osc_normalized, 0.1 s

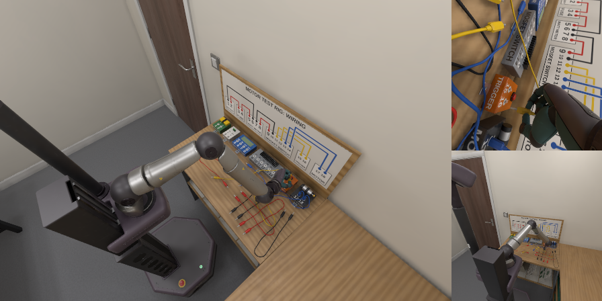R 700 -292 907, 73 -47 -50, 54 84 0, 2, tips 17 34 106, 18 57 108, 6 45 62, -10 43 56, -22 42 51. Base. Camera 174 -523 1862, 33 50 -80, 78 -62 -7

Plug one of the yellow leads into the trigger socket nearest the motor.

[0.003, 0.001, 0.001, 0.000, 0.000, 0.000, 1.00, 0.000, 0.000, 0.000, 0.000, 0.000, 0.000, 0.000, 0.000, 0.000, 0.000, 0.000, 0.000, 0.000, 0.000, 0.000, 0.000, 0.000, 0.000]
